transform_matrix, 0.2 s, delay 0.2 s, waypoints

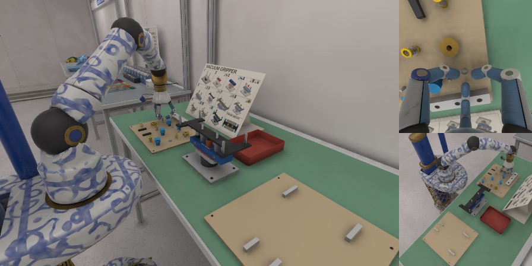R 474 370 873, -1 -1 -100, 71 71 -1, 24, tips 0 -20 133, 17 10 133, -17 10 133. Base. Camera 92 -544 1269, 49 75 -44, 83 -56 -1
matrix: -0.706 0.708 -0.005 0.474 0.708 0.706 -0.005 0.370 0.000 -0.008 -1.000 0.873; gripper: 0.024; thumb: 0.000 -0.020 0.133; index: 0.017 0.010 0.133; middle: -0.017 0.010 0.133
base: 0.000 0.000 0.000

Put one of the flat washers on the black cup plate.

matrix: -0.706 0.708 -0.004 0.474 0.708 0.706 -0.005 0.369 -0.001 -0.006 -1.000 0.856; index: 0.018 0.010 0.132; middle: -0.018 0.010 0.133
